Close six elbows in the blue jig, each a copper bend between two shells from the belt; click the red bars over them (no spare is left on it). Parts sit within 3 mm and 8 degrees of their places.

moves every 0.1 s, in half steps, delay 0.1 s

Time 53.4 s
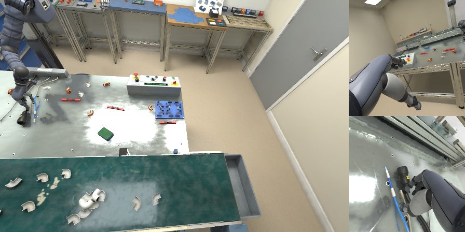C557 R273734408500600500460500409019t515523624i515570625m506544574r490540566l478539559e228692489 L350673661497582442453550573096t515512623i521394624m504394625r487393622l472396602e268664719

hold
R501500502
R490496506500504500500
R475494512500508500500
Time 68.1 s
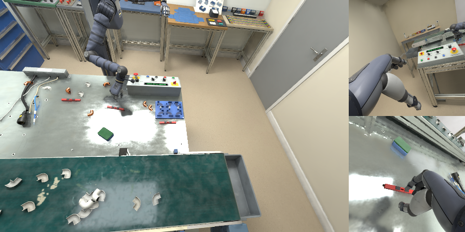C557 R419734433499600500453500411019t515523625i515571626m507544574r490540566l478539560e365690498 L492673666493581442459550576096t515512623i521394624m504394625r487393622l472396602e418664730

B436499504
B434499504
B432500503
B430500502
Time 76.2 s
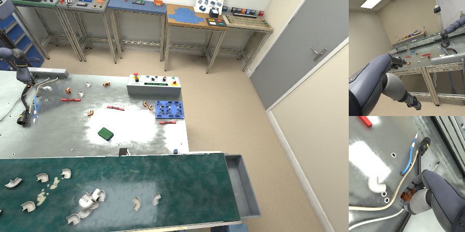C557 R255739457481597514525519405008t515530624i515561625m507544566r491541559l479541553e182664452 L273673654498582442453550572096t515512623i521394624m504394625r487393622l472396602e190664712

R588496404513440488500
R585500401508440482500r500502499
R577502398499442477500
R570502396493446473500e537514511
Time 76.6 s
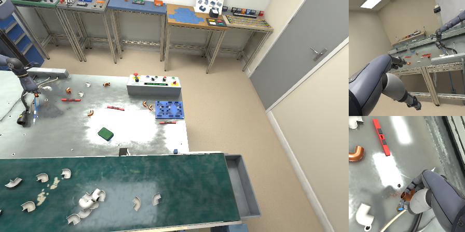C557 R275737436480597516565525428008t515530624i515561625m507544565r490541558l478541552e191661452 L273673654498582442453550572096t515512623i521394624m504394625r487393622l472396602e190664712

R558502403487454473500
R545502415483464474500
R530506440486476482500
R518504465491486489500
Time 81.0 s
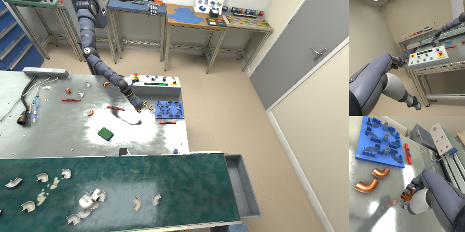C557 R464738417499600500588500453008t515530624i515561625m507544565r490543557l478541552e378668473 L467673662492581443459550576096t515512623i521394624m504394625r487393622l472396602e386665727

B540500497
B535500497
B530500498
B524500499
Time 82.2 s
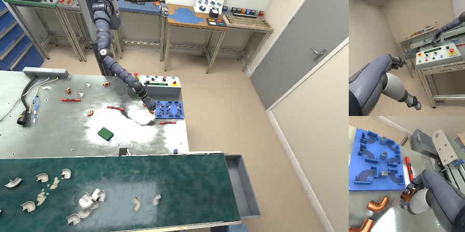C557 R487738417500600500588500452008t515530624i515561625m507544565r490543557l478541552e404668473 L493673662492582443460550577096t515512623i521394624m504394625r487393622l472396602e416665728

R483518518
R484518515
R490530508
R497540503
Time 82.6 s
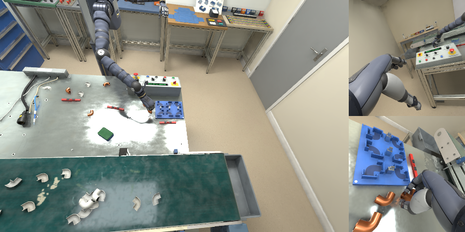C557 R483742420500600500588500452008t515530624i515561625m507544565r490543557l478541552e399669473 L493673662492581443460550577096t515512623i521394624m504394625r487393622l472396602e416665728

R501536502
R500524500
R497514499 L500500500
R497508499t501506499i501495499
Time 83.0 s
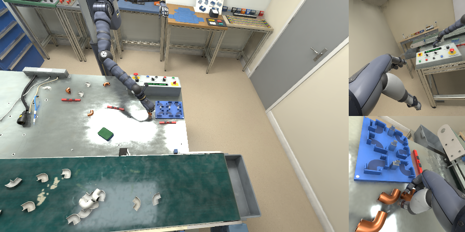C557 R483749421500600500588500452008t515530624i515561625m507544565r490543557l478541552e402673476 L493673662492582443460550577096t515512623i521394624m504394625r487393622l472396602e416665728

R500506500t500502500i500498500
R500504500t500499500i500501500
Rt500498500i500502500
R500494500t500501500i500499500
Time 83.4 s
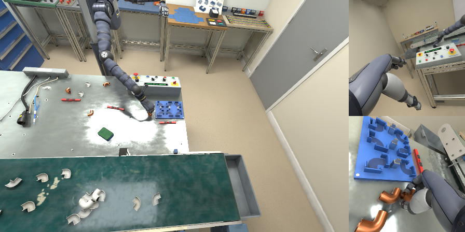C557 R483751421500600500588500452010t515529625i515563626m507544565r490543557l478541552e403674476 L493673662492582443460550577096t515512623i521394624m504394625r487393622l472396602e416665728

R497472499500498500500t500500499i500500499
R491444495499494503500t500495500i500505500m500500501
R472414490499482509500t500492500i500509500m500500502r500498504l500499502
R454396486499472513500t500494500i500507500m500497504r500499504l501497503
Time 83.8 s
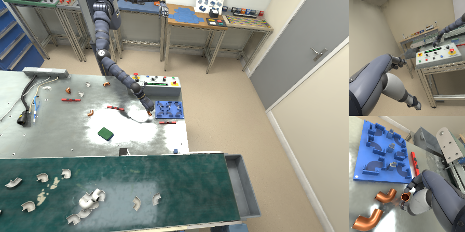C557 R482742420498600499590501456015t515526624i515566626m507544565r490543557l478541552e400670474 L493673662492581443460550577096t515512623i521394624m504394625r487393622l472396602e416665728

R442400491499470513500t500499500i500502500m499499507r500500504l501499505e445434470
R437414499501470513500m499500506r500500504l500500504e446454483
R428430503501470513500m500501505r500500502e443472493
R416442506502470514500m500500502r500500502l500500502
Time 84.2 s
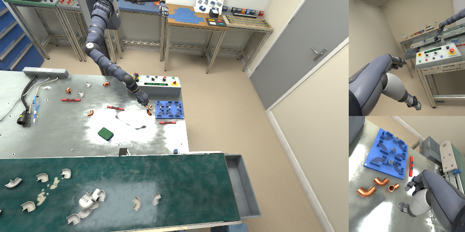C557 R468721418489599496597510477019t515523624i515570626m506543572r490541563l478539557e388656467 L493673662492581443460550577096t515512623i521394624m504394625r487393622l472396602e416665728

R400454510504472516500m500501501r500500502
R386462516503474514500m500501501
R375468522505478513500r500499501
R370478526508486510500e420534537
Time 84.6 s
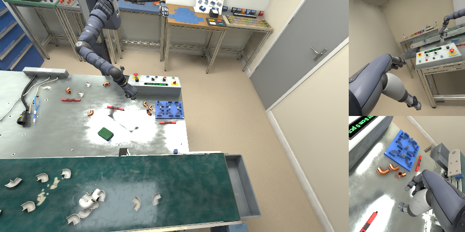C557 R446711421480598494598520497019t515523624i515570626m506544574r490541565l478539559e372657470 L493673662492581443460550577096t515512623i521394624m504394625r487393622l472396602e416665728

R370488531509492507500r500499501l500500501e425552550
R367504530512502502500e429556559
R369516529516512496500
R378528545519518493500e431550575
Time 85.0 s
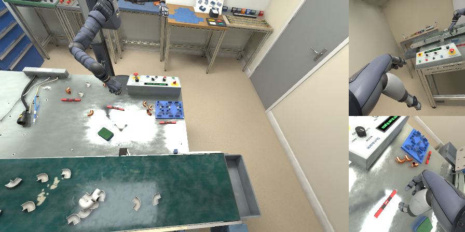C557 R417710427479598500598521501019t515523624i515570626m506544574r490540566l478539560e355667480 L493673662492581443460550577096t515512623i521394624m504394625r487393622l472396602e416665728

R390536564517524489500e439566594
R406540581518530486500e442564607
R416544592519530484500
R422552594519532482500
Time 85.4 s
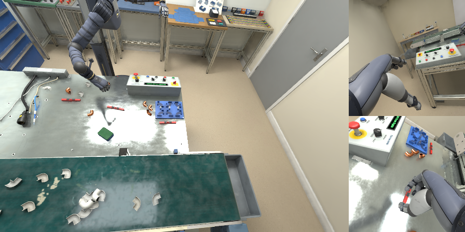C557 R395717443490598516598513484019t515523624i515570626m506544574r490540566l478539560e340680500 L493673662492582443460550577096t515512623i521394624m504394625r487393622l472396602e416665728

R426556590519534482500
R434556578517530482500
R447552562513526484500
R463540543509518490500 L500500500
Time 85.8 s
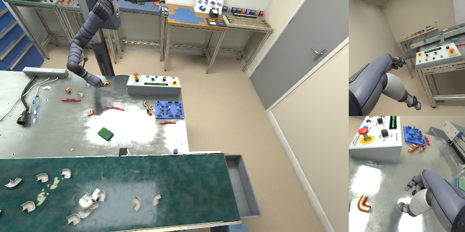C557 R380729462509595528592502462019t515523624i515570626m506544574r490540566l478539560e332688527 L493673662492582443460550577096t515512623i521394624m504394625r487393622l472396602e416665728

R477524524507510495500
R489512511503504497500 L501500497
hold
hold
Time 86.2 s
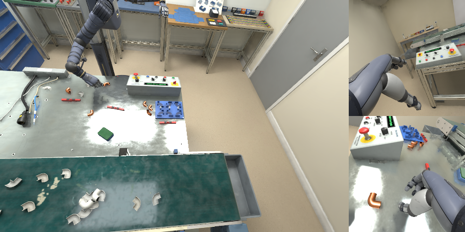C557 R376734467516594531589499455019t515523624i515570626m506544574r490540566l478539560e332691537 L493673662492581443460550577096t515512623i521394624m504394625r487393622l472396602e416665728

hold
R502498499 L499500503
B494500500
R500500500 B482500501
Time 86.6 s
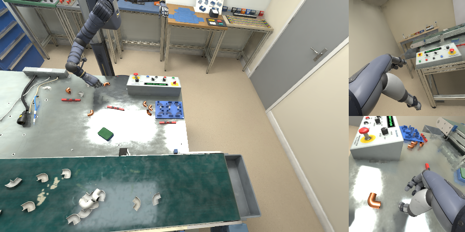C557 R376734467516594531590500455019t515523624i515570626m506544574r490540566l478539560e332691537 L493673662492581443460550577096t515512623i521394624m504394625r487393622l472396602e416665728

R496500500500500500500 B470500503
B460500505
B452500506
B445500507
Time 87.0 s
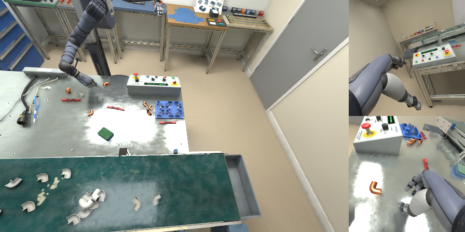C557 R363734466515594531590500456019t515523624i515570626m506544574r490540566l478539560e321691536 L477673662492581443459550577096t515512623i521394624m504394625r487393622l472396602e403665728

B440499508
B437499508
B436500506
B438500505
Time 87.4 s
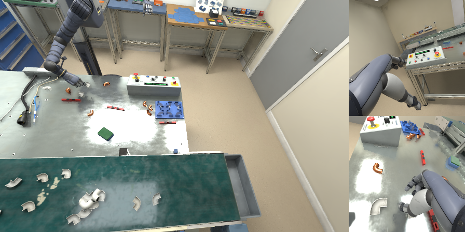C557 R339734465514594531591500458019t515523624i515570626m506544574r490540566l478539560e296691534 L449673664494581442458550575096t515512623i521394624m504394625r487393622l472396602e374665727

B442500507
B449500506
B457500505
B467500504
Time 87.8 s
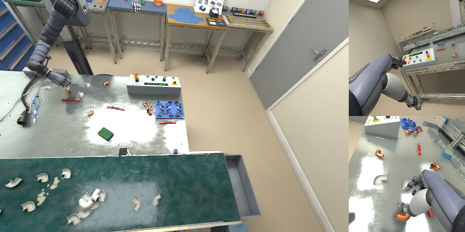C557 R316734463514594531592500460019t515523624i515570626m506544574r490540566l478539560e272691531 L423673664495582442457550575096t515512623i521394624m504394625r487393622l472396602e346665726

B477500503
L506502500 B489500501
hold
hold
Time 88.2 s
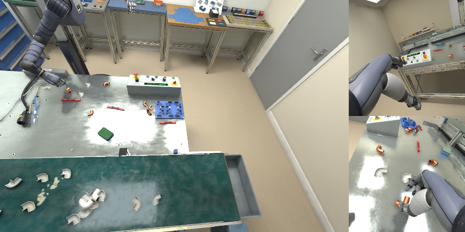C557 R309734462514594531592499461019t515523624i515570626m506544574r490540566l478539560e262691530 L414673664495582442456550574096t515512623i521394624m504394625r487393622l472396602e334665725

R503500501
hold
hold
hold
